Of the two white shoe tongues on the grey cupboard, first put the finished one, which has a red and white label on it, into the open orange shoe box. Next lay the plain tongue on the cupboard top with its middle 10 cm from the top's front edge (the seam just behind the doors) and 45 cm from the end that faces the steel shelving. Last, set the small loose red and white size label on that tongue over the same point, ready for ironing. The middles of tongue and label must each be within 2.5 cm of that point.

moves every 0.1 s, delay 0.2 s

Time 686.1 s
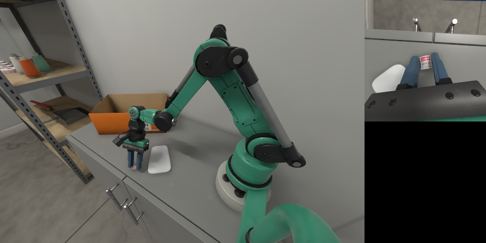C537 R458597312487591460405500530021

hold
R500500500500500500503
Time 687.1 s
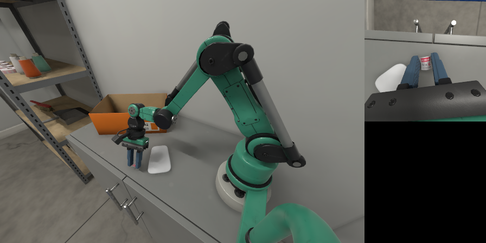C537 R458595312487591460405500530020

R516500510
R522500513
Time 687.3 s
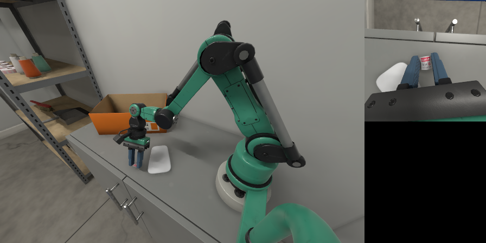C537 R459595313487591460405500530020

R525501515
R525501515
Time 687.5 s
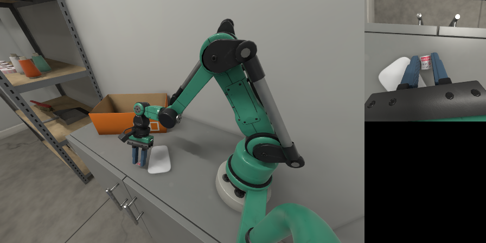C537 R462595315487591460405500530020

R524501514
R517503510
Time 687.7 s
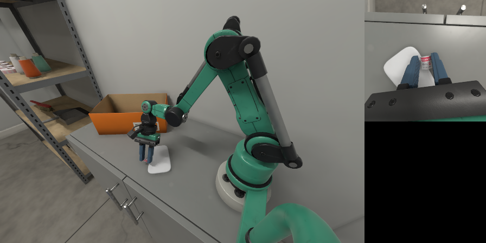C537 R467595318487591460405500530020

R510506506
R505507503
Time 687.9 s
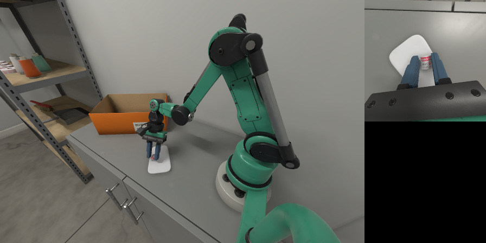C537 R473595321487591460405500530020

R502506501
hold
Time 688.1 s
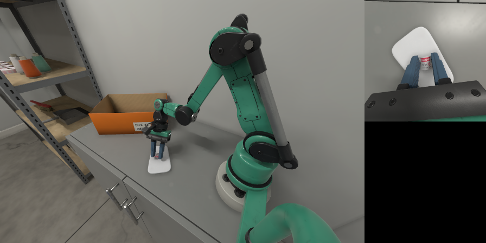C537 R475597323487591460405500530020

hold
hold
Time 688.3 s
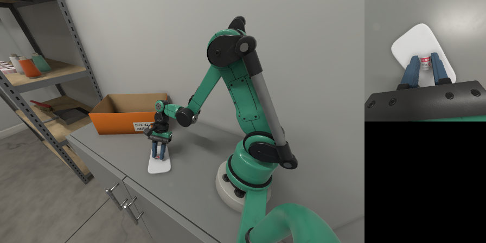C537 R476598323487591460405500530020

R500500500500500500504
hold
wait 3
